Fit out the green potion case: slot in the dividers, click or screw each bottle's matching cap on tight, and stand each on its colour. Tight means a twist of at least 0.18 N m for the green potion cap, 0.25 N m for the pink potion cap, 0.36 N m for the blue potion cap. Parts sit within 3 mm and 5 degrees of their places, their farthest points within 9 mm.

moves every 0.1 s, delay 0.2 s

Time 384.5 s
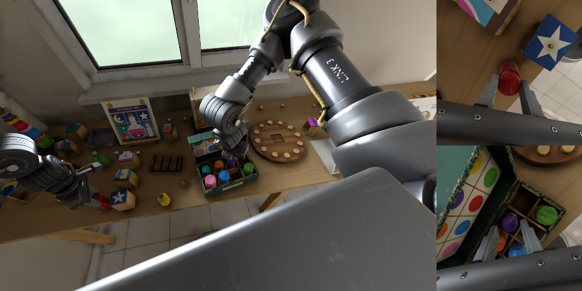C556 R513635334511596526591500459039e537529349 L388647291500600500554500416036e352549251 E480554

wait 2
L500507499
L500502499
L500495499
L500487500
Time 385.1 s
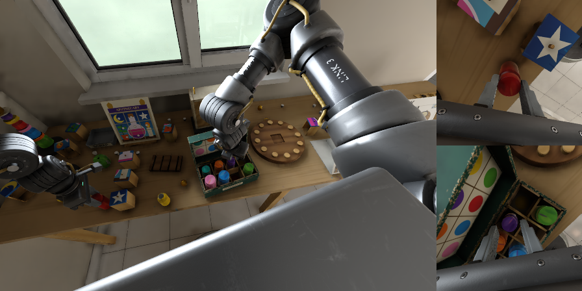C556 R514635334511596526591500459039e537529349 L388647290500600500554500416036e353549251 E480554

L501482500
L501484499
L500491500500500501500
hold
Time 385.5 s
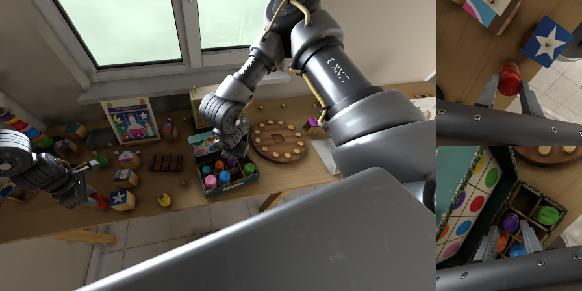C556 R514635334511596526591500459039e538529348 L389642290501600500554500416036e353546249 E480554

hold
hold
hold
R510499500499501501500 L501490500
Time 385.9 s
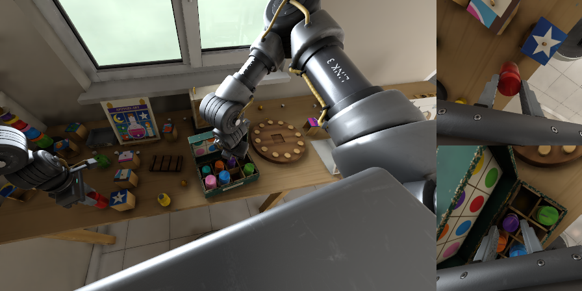C556 R514635333511596526591500459039e538529348 L389641290500600500554500416036e353545249 E480554

R521499502496503502500 L501478501500501500500
R534498504494505504500 L504463502500505500500e501473497
R543497505492506505500 L508453504500510500500e506459501
R548497504491506506500e588505499 L517450508500516500500e511456508
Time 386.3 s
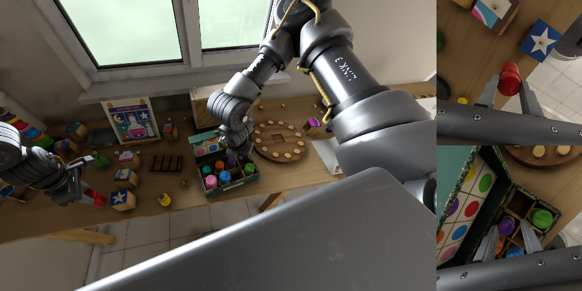C556 R519634334510597522590500457039e544529350 L389636290500600500553500415036e353543249 E480554

R548497504491506506500e593512492 L527454514500520500500e517463517
R547497504491507505500 L539467521499522500500e523475531
R544497505491507504500 L549477527500523499500e533480542
R535497504493505503500 L555487531500524499500e538484547
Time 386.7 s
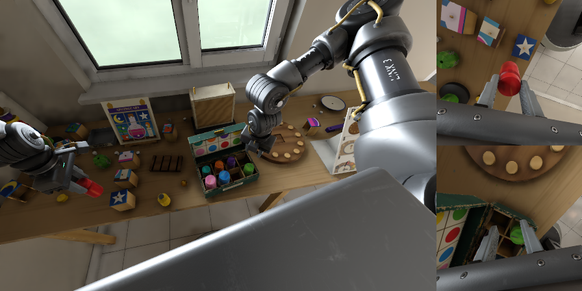C556 R540633337503600508586501448039e585532348 L399616296500600500528500404036e359525255 E480554

R525498503495503502500 L557492531500523499500
R513499501498502501500 L553497528500520500500
L546500524501517500500
R499500500500500500500 L533501518501513499500
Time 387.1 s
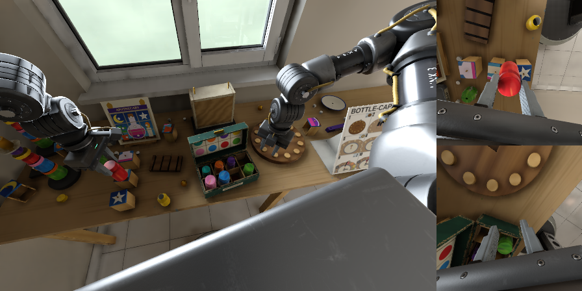C556 R550632338500600500583500444039e601533342 L418612307501600500500500400036e370521270 E480554

L522501512501509499500
L511500506
hold
hold
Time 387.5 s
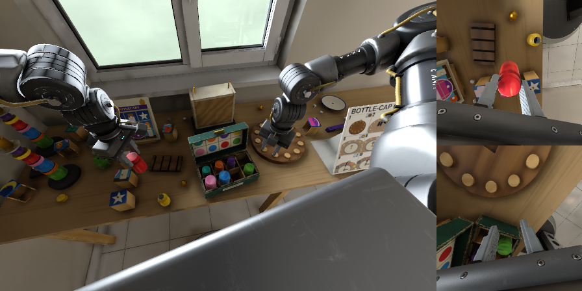C556 R551632338500600500583500444039e603533341 L431612314501600500483501401036e382521281 E480554

hold
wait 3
L499500499
hold
hold
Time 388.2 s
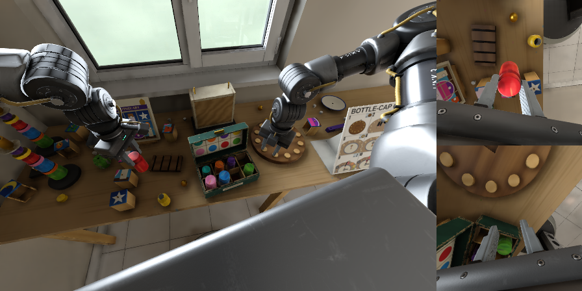C556 R551632338500600500583500444039e603533342 L431612314501600501483501401036e383521282 E480554

hold
B499500499
B495500490
B487500474
R502499498 L502499499 B479501457
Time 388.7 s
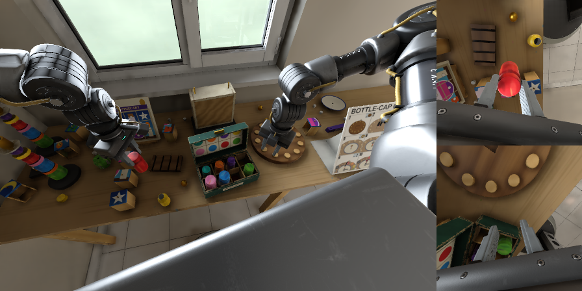C556 R551632338500600500583500444039e603533342 L431612314501600501483501401036e383521282 E480554

R504499497 B472501444
R504499497 L504498499 B468502437
B468502436
L500500500500501500500 B471502443
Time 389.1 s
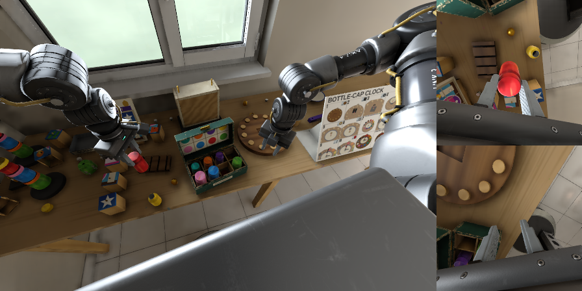C556 R551632338500600500583500444039e604533341 L431612314501600500483501401036e384521281 E480554

L498501500 B477501455
L497501500 B484501470
R498500502 B493500487
R497500502 L497501501
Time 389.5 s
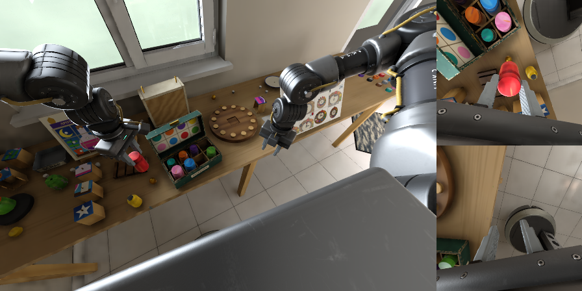C556 R551632338500600500583500444039e604533341 L431612315501600501483501402036e384521283 E480554

hold
hold
L501499499500499500500
R502500499
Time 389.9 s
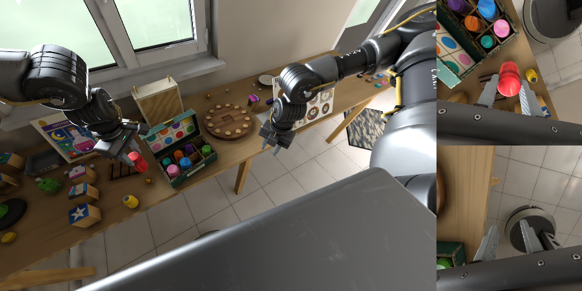C556 R551632338500600500583500444039e603533341 L431612314501600501483501402036e383521282 E480554

hold
hold
hold
hold
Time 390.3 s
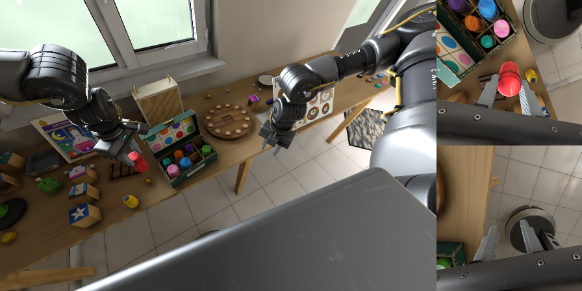C556 R551632338500600500583500444039e603533342 L431612314501600501483501401036e383521282 E480554

hold
L508501503
L517503509500499500500
L529505515
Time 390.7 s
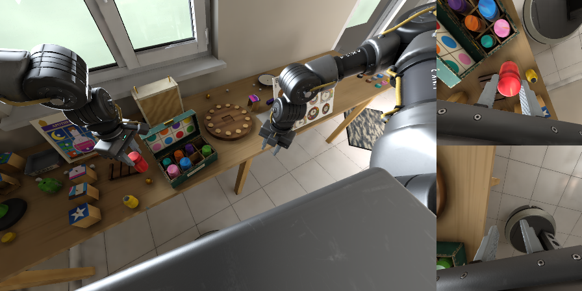C556 R551632338500600500583500444039e603533342 L431612314501600501483501401036e383521282 E480554

L539506520500499500500
L548506524500498500500
L553506527
L554507528501498500500
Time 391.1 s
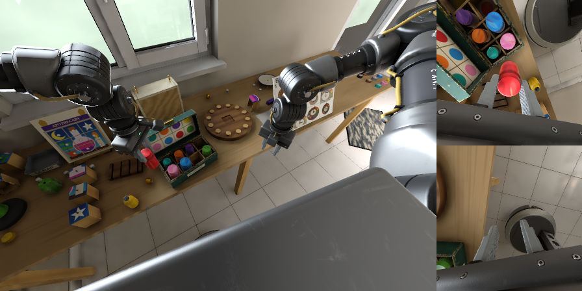C556 R551632338500600500583500444039e603533342 L441614320501600500485500401036e393522289 E480554

L553509527501498500500
L548512524501498500500
L539514519501498500500
L527513514
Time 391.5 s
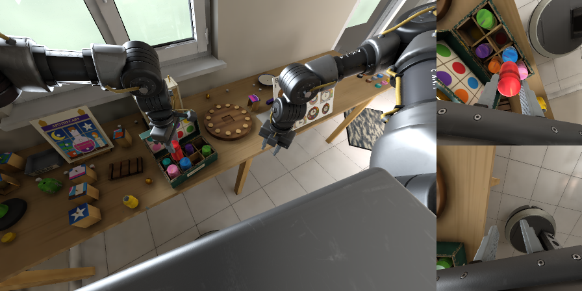C556 R551632338500600500583500444039e603533342 L465617333501600500488500401036e419528301 E480554

L517509510
L508504505
hold
hold
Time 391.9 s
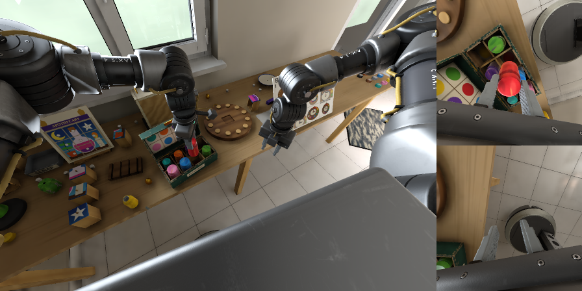C556 R551632338500600500583500444039e603533341 L475621338500600501490501401036e428531303 E480554

hold
L500509500
L499519500499499499500
L499527500
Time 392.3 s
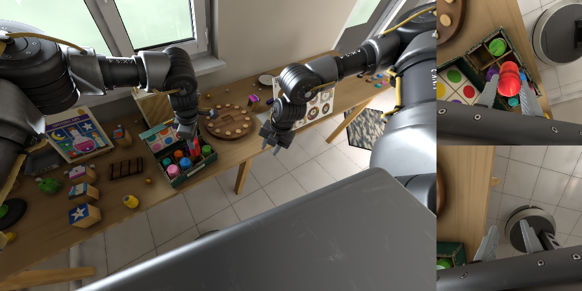C556 R551632338500600500583500444039e603533342 L476622338501600501489501401036e429531304 E480554

L499530500
L500532500
L500532499
L500528499
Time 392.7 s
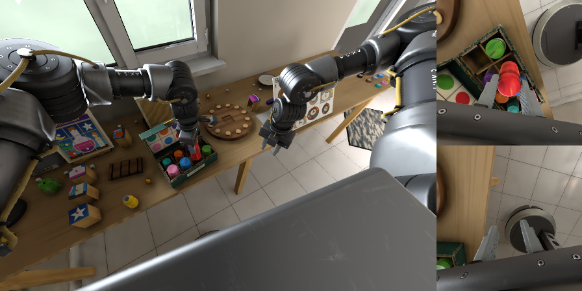C556 R551632338500600500583500444039e603533341 L476631338502600500490500400036e429538305 E480554

L499523500
L499517500
L500511500
L500505500
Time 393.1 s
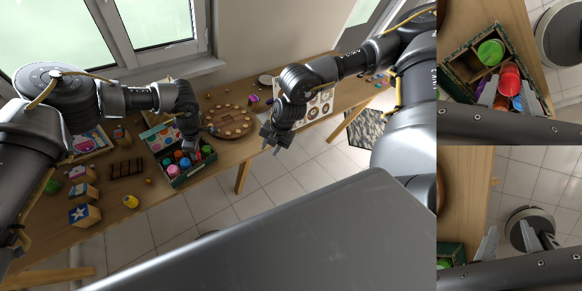C556 R551632338500600500583500444039e603533341 L475644338501600500490500400036e431548305 E480554

hold
hold
hold
L500501499499500499510
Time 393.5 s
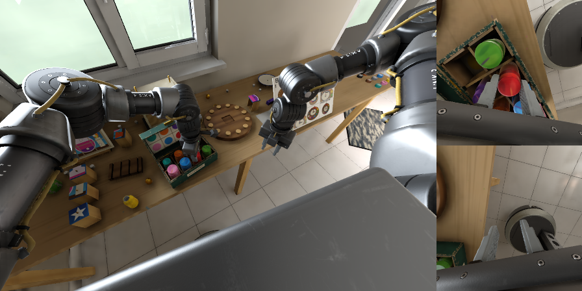C556 R551632338500600500583500444039e603533342 L475646339501600500490500400036e431548306 E480554

L500501499500500500508
L500501499500500500500
hold
L500498500
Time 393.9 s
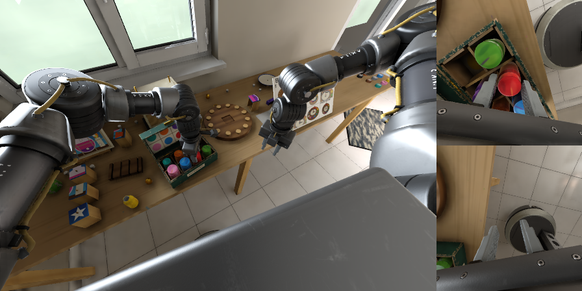C556 R551632338500600500583500444039e603533342 L475646338501600500490500400044e431548305 E480554

L500490500
L499481500
L497473499
L492470496500498500500
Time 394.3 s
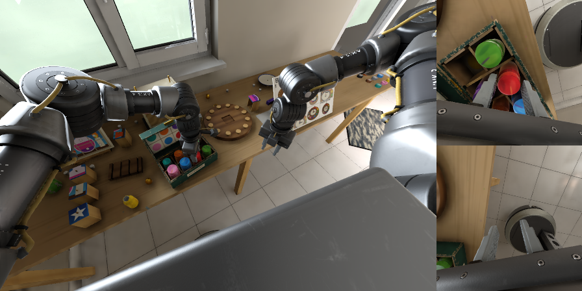C556 R551632338500600500583500444039e603533341 L475643338502600500490500400044e430546305 E480554

L480475490500495500500
L467484484499493500500
L453491479499490500500
L445493476500488500500e444490484
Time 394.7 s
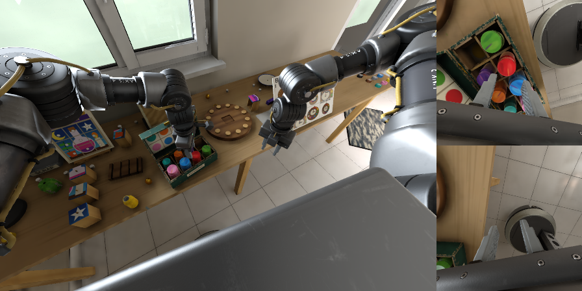C556 R551632338500600500583500444039e603533342 L470633336502600500495500400044e424540304 E480554

L442494473500488500500
L442496472499488500500
L441499472499487500500
L440501472499487500500
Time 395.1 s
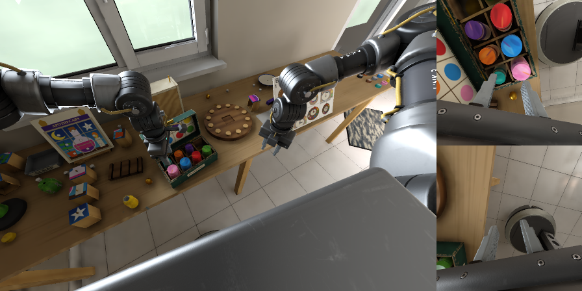C556 R551632338500600500583500444039e603533341 L449631325502600500510500401044e403536298 E480554

L440503472499487501500
L442504473499487501503
L441504473500487501500
L441503473500488500500e455500454
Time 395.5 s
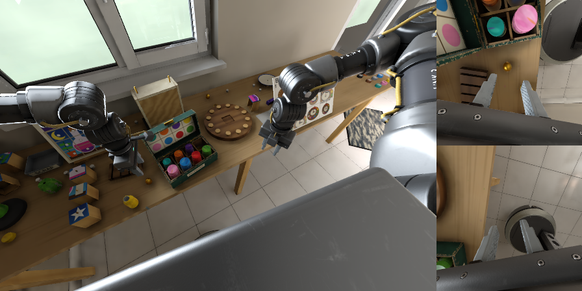C556 R551632338500600500583500444039e604533341 L425631314501600500528499404044e381536285 E480554

L441504472500488500500e459500452
L441504472500487500500e464502451
L441505472499487501500e467504450
L441505472499487501500e471505449
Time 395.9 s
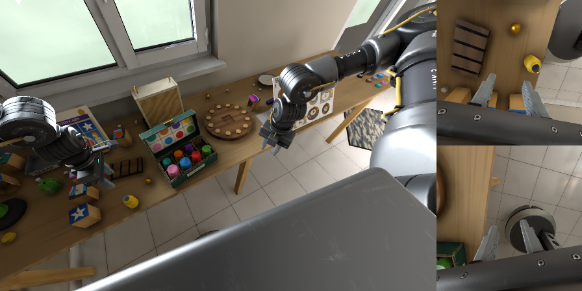C556 R551632338500600500583500444039e603533342 L401633302501600500545500411047e363537266 E480554

L442505473500487500500e476505450
L442505473500487500500
L441505473500488501500
L441506473499488501500
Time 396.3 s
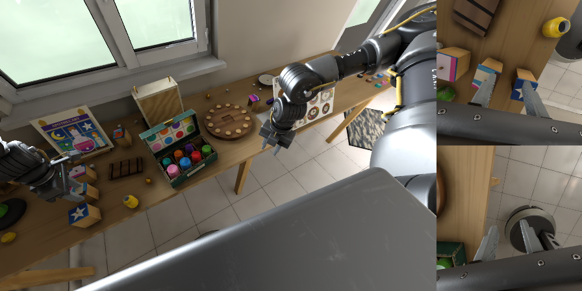C556 R551632338500600500583500444039e603533341 L378635290501600500561499420047e351539245 E480554

L441506473499487501500
L441507472500487501500
L442508472500487501500
L442510473500487501500e497506475
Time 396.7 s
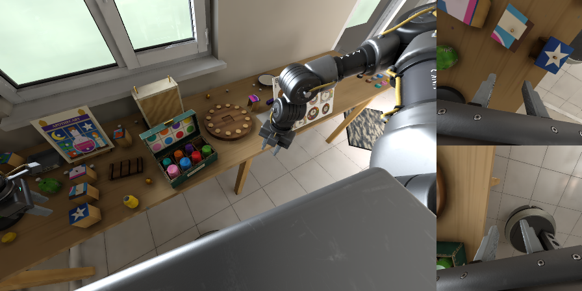C556 R551632338500600500583500444039e603533342 L354637279501600499574499432047e346542227 E480554

L442512474500487501500e498505482
L444514475500488501500e498509486
L450514477500489501500e499511492
L457514480500490500500e499512498
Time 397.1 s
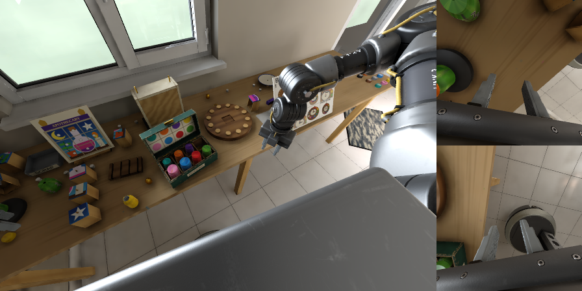C556 R551632338500600500583500444039e603533342 L331642268501600500585499447047e345545216 E480554

L469511486500493501500
L479508490500495501500
L490503496
hold
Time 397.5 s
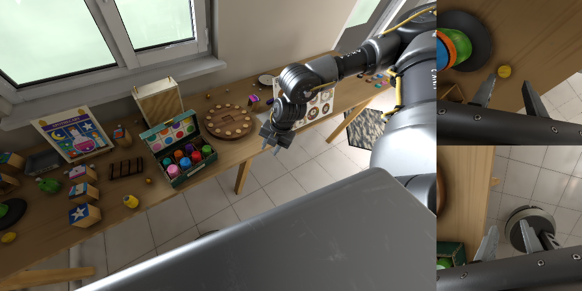C556 R551632338500600500583500444039e604533342 L315647260501600500590499457047e345549214 E480554

L500500501
hold
hold
L500507500
L500514501
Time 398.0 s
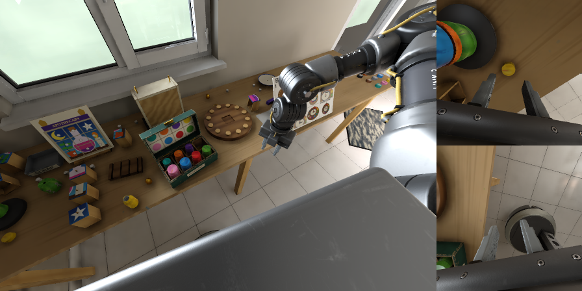C556 R551632338500600500583500444039e603533342 L313647259500600500591500459047e345550214 E480554

L500523501
L499528503
L499528502
L500524501
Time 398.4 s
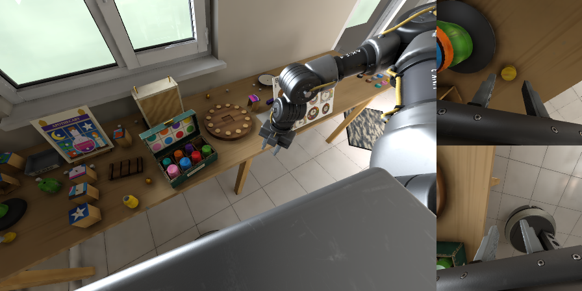C556 R551632338500600500583500444039e603533342 L313654259500600500591500459047e345552217 E480554

L500516499
L501510500
L500504500
L500502500
